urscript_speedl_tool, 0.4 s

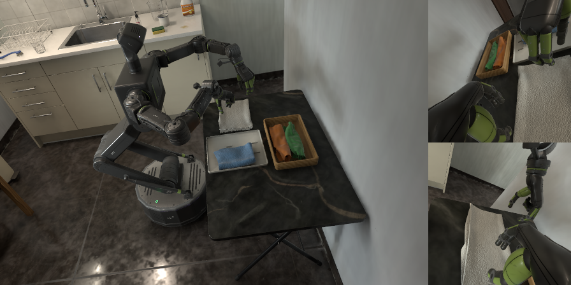R -77 918 1289, 1 100 0, 56 0 83, 45, tips 15 17 124, 23 77 125, 7 77 125, -10 40 66, -21 39 60. L 39 916 1435, 0 100 1, -56 -1 83, 46, tips 15 -17 124, 24 -77 126, 6 -78 125, -10 -40 66, -21 -39 60. Base. Camera 1029, -10 66 74, 99 15 0

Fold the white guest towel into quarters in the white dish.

speedl(in_tool([0.071, 0.035, 0.038, 0.00, 0.00, -0.60]), a=5) # right
rq_move(134) # right
set_thumb([0.000, 0.000, 0.000]) # right
set_index([0.000, 0.000, 0.000]) # right
set_middle([0.000, 0.000, 0.000]) # right
set_ring([0.000, 0.000, 0.000]) # right
set_little([0.000, 0.000, 0.000]) # right
speedl(in_tool([0.043, -0.046, 0.040, 0.00, -0.01, 0.62]), a=5) # left
rq_move(133) # left
set_thumb([0.000, 0.000, 0.000]) # left
set_index([0.000, 0.000, 0.000]) # left
set_middle([0.000, 0.000, 0.000]) # left
set_ring([0.000, 0.000, 0.000]) # left
set_little([0.000, 0.000, 0.000]) # left
set_base([0.000, 0.000, 0.000])
